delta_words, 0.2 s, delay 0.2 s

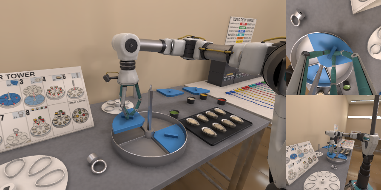R -56 339 587, 0 100 -1, 28 1 96, 6, tips 0 -17 198, 4 3 199, -4 3 199. Base. Camera 1253, 1 38 92, 100 -1 0

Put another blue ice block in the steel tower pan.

R down 5 near 6 ccw 2 open 5t500515495i482488491m519488491 B500500500
